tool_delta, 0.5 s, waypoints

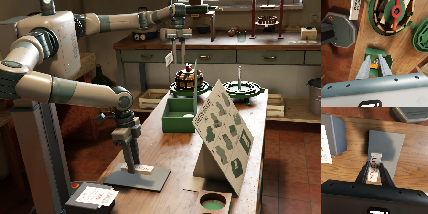R -141 673 1069, 8 100 -3, 34 0 94, 35. L 60 501 1775, -4 97 -26, 98 9 20, 30. Base. Camera 747, -3 39 92, 100 7 0

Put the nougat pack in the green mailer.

R490645462500500494497 L500500500
